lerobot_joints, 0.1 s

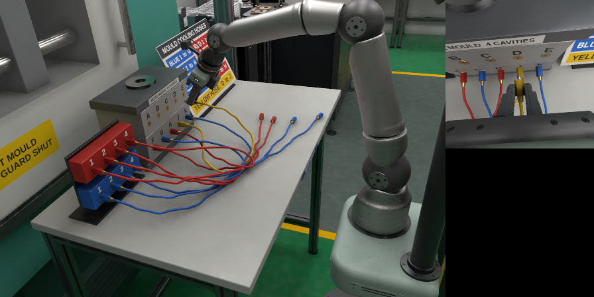R joints 15 10 11 96 0 45 -4, 607 -51 153, 50 -1 -87, -2 -100 0, 16. Torso joints 348. Base. Camera 47 943 664, 37 -77 -52, -92 -39 -8
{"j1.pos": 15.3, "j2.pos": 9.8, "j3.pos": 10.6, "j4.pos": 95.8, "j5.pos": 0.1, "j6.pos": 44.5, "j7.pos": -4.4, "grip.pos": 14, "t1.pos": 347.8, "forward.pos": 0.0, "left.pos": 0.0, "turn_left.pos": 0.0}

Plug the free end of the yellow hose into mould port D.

{"j1.pos": 15.0, "j2.pos": 11.2, "j3.pos": 10.6, "j4.pos": 94.8, "j5.pos": -0.4, "j6.pos": 44.0, "j7.pos": -3.8, "grip.pos": 0, "t1.pos": 347.8, "forward.pos": 0.0, "left.pos": 0.0, "turn_left.pos": 0.0}
